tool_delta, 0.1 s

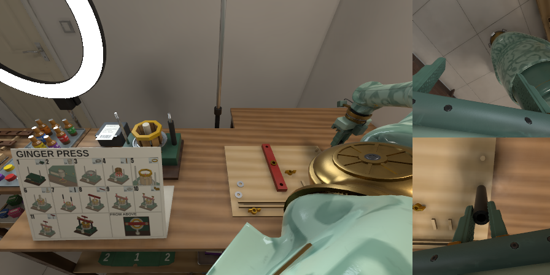R 534 470 498, 0 100 0, 96 0 26, 22. L -310 640 -251, 1 100 0, 70 0 71, 110. Base. Head -45 41. Camera 1422, 0 66 75, 100 0 0

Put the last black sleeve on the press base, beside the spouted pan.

R506483476500500498478 L500500500 B500500500
